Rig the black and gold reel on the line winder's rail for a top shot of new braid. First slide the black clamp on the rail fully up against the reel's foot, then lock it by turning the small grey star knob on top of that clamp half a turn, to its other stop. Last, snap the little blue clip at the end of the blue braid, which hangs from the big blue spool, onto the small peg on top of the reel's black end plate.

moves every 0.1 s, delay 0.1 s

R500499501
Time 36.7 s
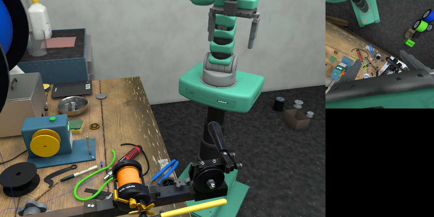C531 R546559444499600500585500448110e559498502

R500496501
R500490500e500492500
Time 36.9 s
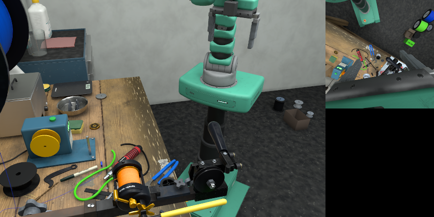C531 R546559444499600500585500448110e559498502

R500483500e500483500
R500477500e500478500
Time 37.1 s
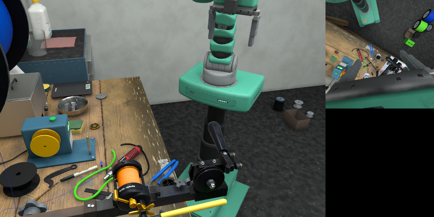C531 R546556444499600500585500448110e559497502

R501472501e500477500
R501473500e500478500
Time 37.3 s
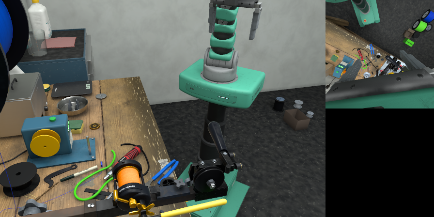C531 R546551444499600500585500448110e559492502

R500476500e500479500
R500478500e500479500
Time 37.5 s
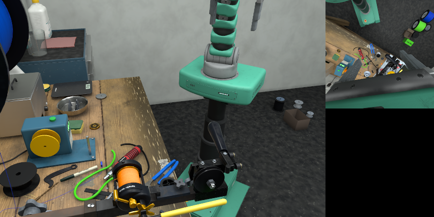C531 R546545444499600499585500448110e559487502

R500478501e500479500
R501479501e500480500
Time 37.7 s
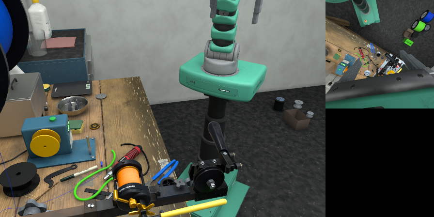C531 R546541444499600500585500448110e559482502

R500480500e500480500
R500483500e501480500
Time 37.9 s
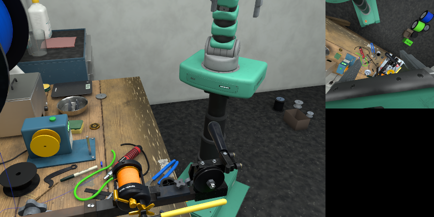C531 R546537444500600500585500448110e559478502

R500490500e501486501
hold
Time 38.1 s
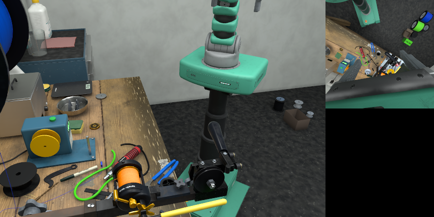C531 R546534444500600500585500448110e559474502

R501498501
hold
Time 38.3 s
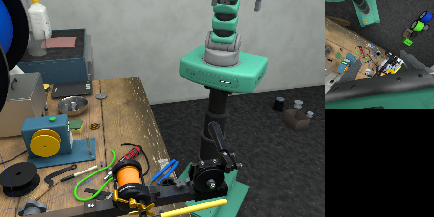C531 R546534444500600500585500448110e559472502

hold
R500499500500499500500
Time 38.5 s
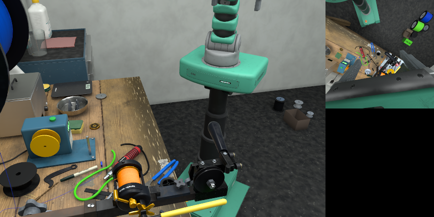C531 R546533444500600500585500448110e559472502

R497503497500496500500
R495507494499492501494
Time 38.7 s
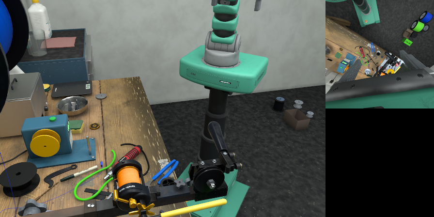C531 R546534444500600500586500449110e559472502

R492512490499487501500
R490515487499483501490
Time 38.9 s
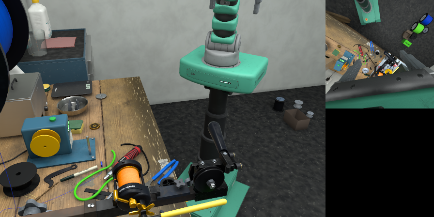C531 R545536442499600499590501456109e558473501

R489518484499481501500
R489518484499480501495
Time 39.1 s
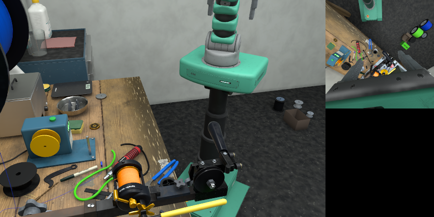C531 R543538440499600499594501465100e557474499

R489518486499480502500
R489517486498481502496
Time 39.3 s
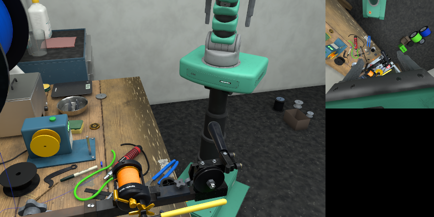C531 R540544435498600498599502483095e555477495

R489517485498481501500
R489517486498481501496
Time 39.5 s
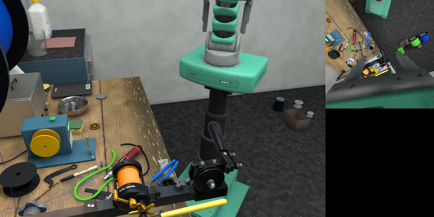C531 R537548432497600497600503497091e554479493

R489518485498481501500
R490518485498481502496
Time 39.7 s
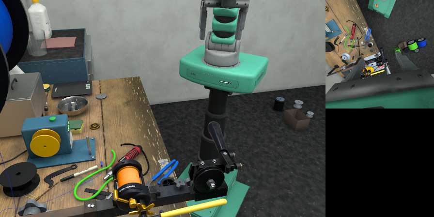C531 R535551429497600496600503508087e551481490

R489518484498481502500
R489517484499481502496
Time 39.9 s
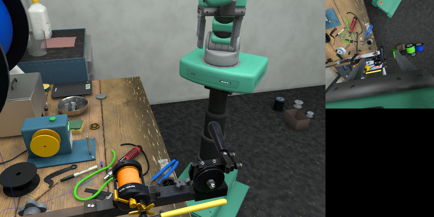C531 R533556425497600495597505526083e550483487

R488517484498481501500
R489519483498481501496
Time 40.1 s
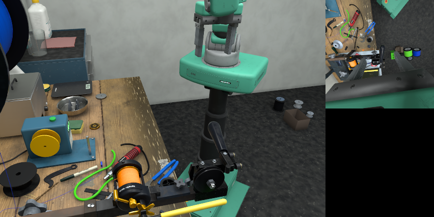C531 R530560422496600494592506539079e548486484

R488520484499481502500
R488520483499481502496
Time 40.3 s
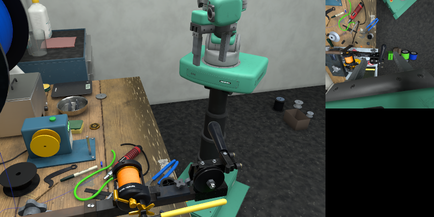C531 R527565418497600493585507552075e545489481

R488520483498481502500
R487520483498481502495
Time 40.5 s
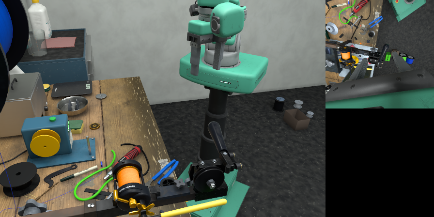C531 R525568415497600492579507561071e543492477

R487521482499481502500
R486523481500481502496
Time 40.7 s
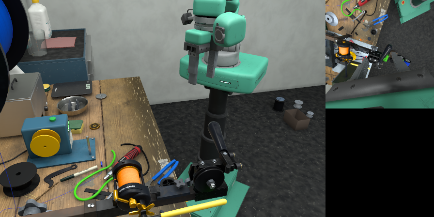C531 R523573411496600491569509571066e541495474

R487523481499481502500
R487523481499480502496
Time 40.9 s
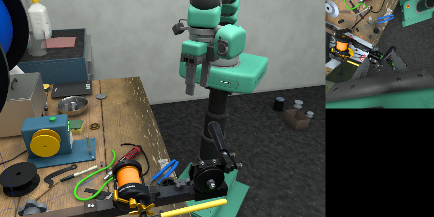C531 R519579405496599491555510583062e538500469

R486522481499480503500
R485523481499481503496
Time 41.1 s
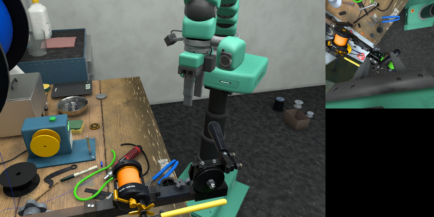C531 R517583402497599490546510588058e536505465

R485524481499481503500
R485523480499481503496
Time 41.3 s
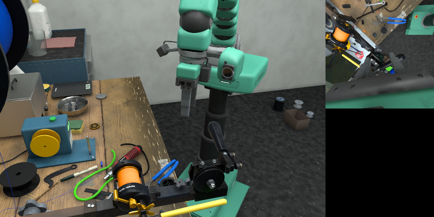C531 R513590397496599490529511595054e534510461

R487523480499481503500
R488525480499481502500
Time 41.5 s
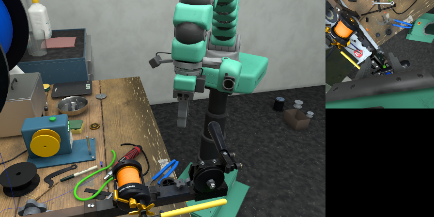C531 R510595392496599489515512598050e532515457

R491524478499481502500
R495525478499481503500
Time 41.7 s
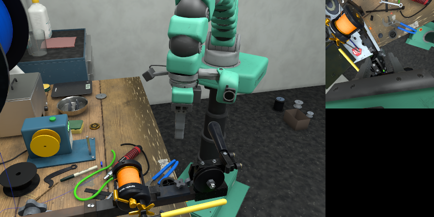C531 R507600388496599488500512599050e530521453

R501526477499481503500
R504525478500482502497
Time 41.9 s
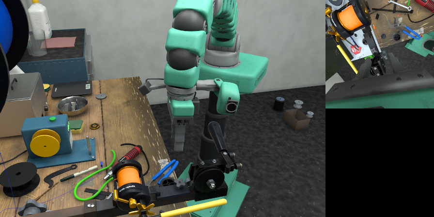C531 R507605384496599488490512599050e529528448

R504521482500486502497
R503514487499490502497
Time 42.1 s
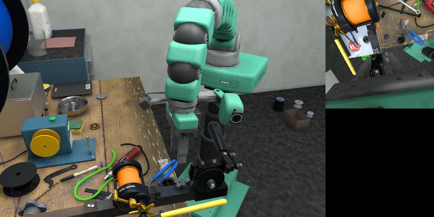C531 R508612378496599488473510596048e528536444

R503505494
R502500498499498500500
